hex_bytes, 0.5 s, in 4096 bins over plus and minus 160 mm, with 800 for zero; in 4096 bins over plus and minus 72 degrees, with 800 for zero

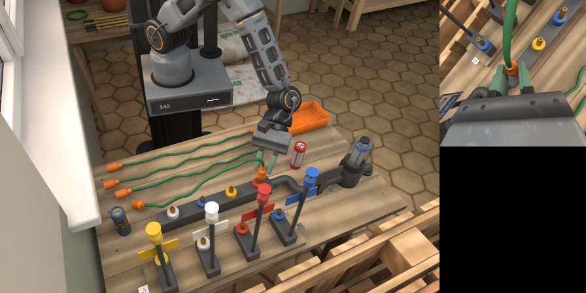R 122 650 533, -28 63 -72, -93 0 36, 22. Base. Camera 752, 1 73 68, 100 -1 0

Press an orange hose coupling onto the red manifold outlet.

7F680C80E800800800FF9800800800
